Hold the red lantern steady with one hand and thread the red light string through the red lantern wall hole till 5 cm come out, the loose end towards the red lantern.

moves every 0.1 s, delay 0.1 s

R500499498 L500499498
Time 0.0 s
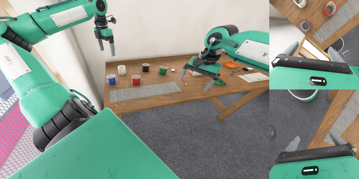C545 R574581336500600500428499569110e617530252 L457560389500600500573500431110e385527334

R500501498 L500501498
R500507499e499509502 L500506498e501507501
R500514499e499517502 L500514498e501515501
R500520499e499521502 L500520499e501521501
R500524499e500523502 L500525499e500524502
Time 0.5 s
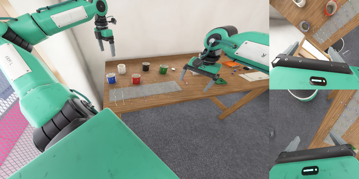C545 R574581336499600500428499569110e617530253 L457560389500600500573500431110e385526334

R500521498e500522501 L499521498e500521501
R500519498e499521501 L499518498e501519501
R500519498e499521501 L500517497e501519501
R500519498e499520502 L500518498e501519501
R500516499e498519501 L500516499e502518501
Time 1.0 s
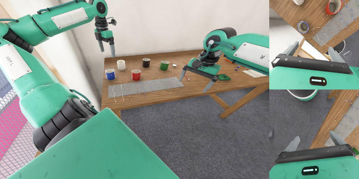C545 R574583336500600500428499569110e617530253 L457562389500600500573500431110e385527334

R500518499e499521501 L500518498e502520501
R500520498e499522502 L500520498e501521501
R500520498e499521501 L500520498e501520501
R500516499e498520501 L500516498e502518501
R500511499e498517501 L499510498e502514500
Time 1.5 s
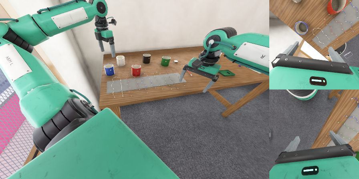C545 R574582336500600500428499569110e617530252 L457561389500600500573500431110e385527334

L499504499
hold
hold
L500500498
hold
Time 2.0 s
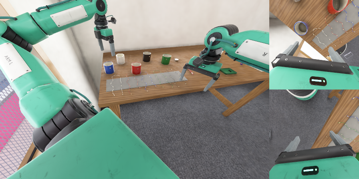C545 R574580336500600500428499569110e617530253 L457560389500600500573500431110e385527334

hold
L501499499500499500500
L502499500500496500500
L503500501500491500500
L505500503501486500500
L507500505501482500500
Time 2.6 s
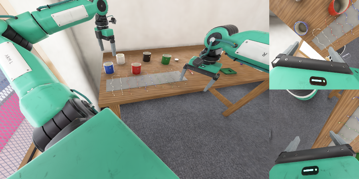C545 R574581336500600500428499569110e617530253 L457560390500600500577500436110e386525334

L510500506500478500500
L512502507500474500500
L515503509501471500500
L518504510501469500500e520483508
L521505511501468500500e523484511
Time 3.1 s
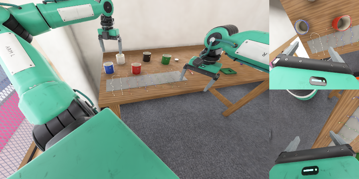C545 R574581336500600500428499569110e617530253 L463561394499600500597501476110e392516335

L525507511501467500500e526484512
L527509511501466500500e528484512
L529511510501466499500e530486513
L531513510502467499500e530489514
L531514509501469499500e531492514
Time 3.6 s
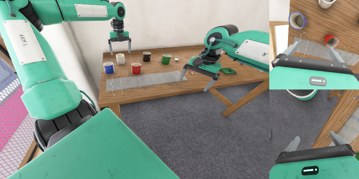C545 R574581336500600500428499569110e616530253 L477566401498600500592502539110e406507341

L531516507501471499500e531494514
L530516505501473499500e529497513
L527515504501476499500e527499513
L524515502500480498500e524500511
L521513501500483498500e521501510
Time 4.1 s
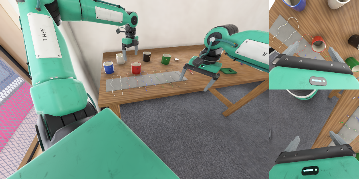C545 R574580336500600500428499569110e616530252 L494575405498600500559501581110e422504348

L516510500500487499500e516502508
L511506499500491499500e512502506
L506503499500495500500e508502504
hold
hold
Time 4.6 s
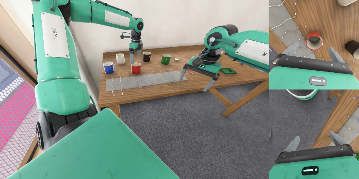C545 R574581336500600500428499569110e616530252 L502581406500600500540501592110e429504351

hold
hold
hold
L500498497
hold
L499498498
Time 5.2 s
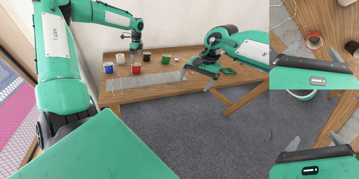C545 R574581336500600500428499569110e616530252 L502581406500600500540500592110e429504351

hold
hold
L502508500500500500497
L503519501500500500489
L502528501
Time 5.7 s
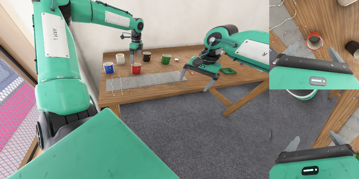C545 R574580336500600500428499569110e616530253 L502582406500600500540501592109e430505352

L501531499501500500496
L500526498
L500518498
L500508499
hold
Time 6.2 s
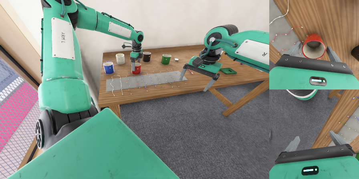C545 R574581336500600500428499569110e616530252 L503597406500600500540500592095e432509355

hold
L500499498500500500469
hold
hold
hold
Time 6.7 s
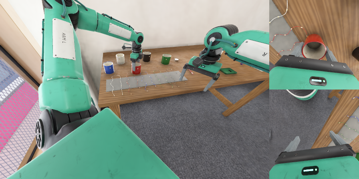C545 R574581336500600500428499569110e616530252 L503598406500600500540500592075e432509355

L500497499
L500493499
L500489499
L500486498
L500487498
R500499498 L501491499
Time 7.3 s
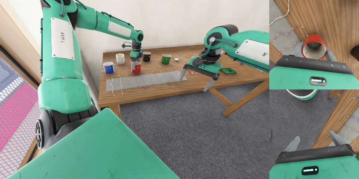C545 R574581336500600500428499569110e616530252 L503595406500600500540500592075e431508354

hold
L500498498
hold
L499498498500502500500
R498499500500502502500 L500498499500511500500
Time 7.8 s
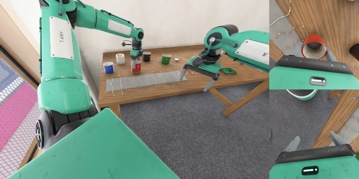C545 R574581336500600500428499569110e616530252 L503593406500600500540500592075e431508354

R496499502500505503500 L500498499500522500500
R493499504499508505500 L500499499500534500500
R490499505498511507500 L500498498500543499500
R489499507498513509500 L500498498500548500500
R488499508499514510500 L499498498500551500500
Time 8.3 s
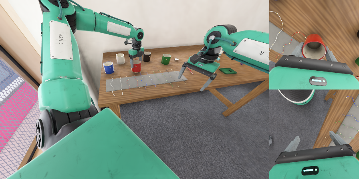C545 R571581338492600499436496577110e615532254 L503593406500600500579500561075e428512356

R488499508499514509500 L500498498500550500500
R488499508498514509500 L500498499500547500500
R487499509498515510500 L500498499500541500500
R488499509498515510500 L501498499500534500500
R488498509499514510500 L504498499501527500500
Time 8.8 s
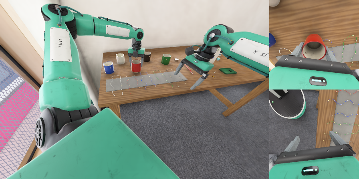C545 R564581343474597500461489592110e614537257 L503593406500600499597500476075e425518358

R487498509499514510500 L509498500501522500500
R488499509498514509500 L518498503500520500500
R488498509498514509500 L526498505500519500500
R488498510498515510500 L530499506501519500500
R488499509499515510500 L532498506501519500500
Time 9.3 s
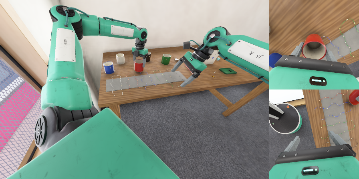C545 R557580349458590506490489599110e613541259 L510593408500600500578500437075e432519360

R488498509499514509500 L533497507500519500500
R489497510498514509500 L532498507500519500500
R488498510498515510500 L527502505501517500500
R488498510499514510500 L520506504501515500500
R489498509499513509500 L511507501501511499500
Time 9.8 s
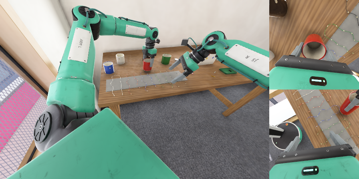C545 R551580356445582516520494598110e614545260 L527594412500600500550500414075e449520364

R491498508499512508500e500504501 L503508499500506499500
R493498505499509506500 L499505499500502500500
R495498503499506504500 L500503499500501500524
R498499501500503502500
hold
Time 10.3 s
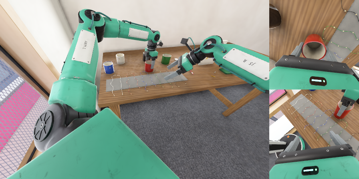C545 R546579360439575526539500592110e614547260 L530598413500600500540500408075e452522365

hold
hold
hold
hold
hold
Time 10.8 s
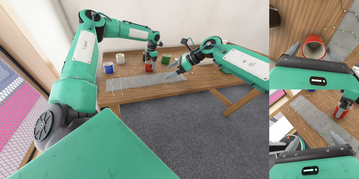C545 R546579361439574526539500592110e614547259 L530598413500600500540500408099e452522365

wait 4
R499498497
hold
hold
hold
L500499498
Le509492497
Le513486495
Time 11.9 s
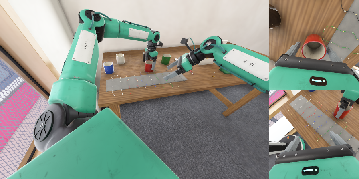C545 R546579360439574526539500592110e615547259 L530598413500600500540499408099e452522365

hold
hold
hold
L499493499500497500503
L500484499500494500506
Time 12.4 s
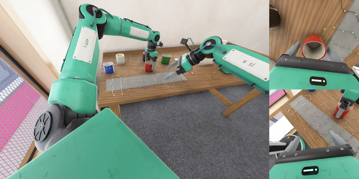C545 R546579360439574526539500592110e615547259 L530598413500600500541499409099e454518363

L500472498501489500500
L499464498500485500500e505484492
L496466494499482501500e501487493
L492473490499481501491e493496497
L485484484498481502500e486498498
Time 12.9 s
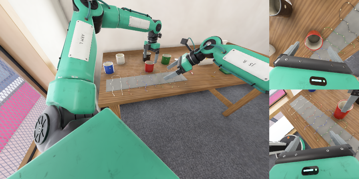C545 R546579360439574526539500592110e614547259 L529583412500600499563500422103e453512360

L480493479497482502492
R500498498 L479497476496482502500
L479498476496481503492
L479499476496481503500
R500499499500501500500 L479500476496482502491
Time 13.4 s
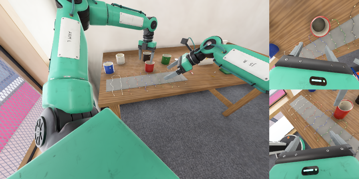C545 R546579360439574526539500592110e615547259 L518580401497600493586499450080e442509357

R498499502501502501500 L479500476496482501500
R497499506502504503500 L479500477495482501491
R495499512503509505500 L480501477495482501500
R494499518504512506500 L480502477495482501491
R492499522505514507500 L480503476495481501500
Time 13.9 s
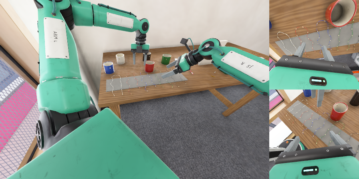C545 R545579365438570535548499588110e615548259 L507581389499599484598499482054e429508353

R491499524506515507500 L480503476496481500491
R491500526506516507500 L480503477496482500500
R491501528506516507500 L480504477495482500492
R491502532507516507500 L482506478495482500500
R490502536507516507500 L484509480495482500493
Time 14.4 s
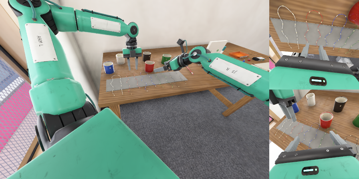C545 R540580380443557559571499570110e612550262 L496584377506597476598499518036e412512349

R489503541508515506500 L485513482495481500500
R487505545508515505497 L487517484496481499495
R487505546507515505500 L490521486496483498500e481515494
R488504542507514505500 L493522489496484498500e485515496
R492502530506510503500 L495517492498488499500e489513498
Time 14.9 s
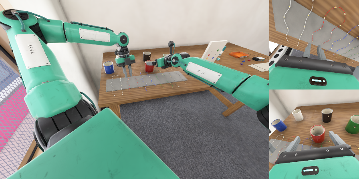C545 R533582404456543579587500549107e597550273 L489594369517595472586500551024e399521344

R496501518504507501500 L497511494499492500500e494509499
R500499508 L499504496
hold
hold
hold
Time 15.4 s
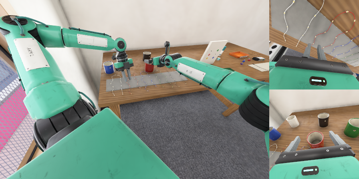C545 R532583411462538584591500541107e586549278 L488598367520594472580500559024e395524343

hold
R499499498
R499502499501500501497 L500503499500500500496
R498507502502500501500 L500509499
R497514506502500501494 L500514500
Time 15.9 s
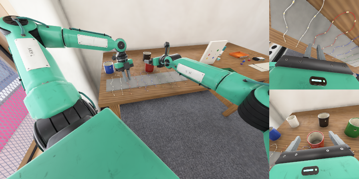C545 R532584412462537585591500541104e586550278 L488599367520594472581500559020e395525343

R495520509503500502500 L499517500
R495521508504500502497 L500515499
R496517506504500501500 L500509498
R498509503 L500504498
hold
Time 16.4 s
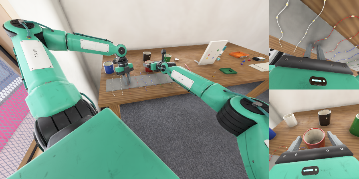C545 R530594417461532586591500541095e581564281 L488606368520594472581500559020e396527345

hold
R500500498
R500499498500500500469
hold
hold
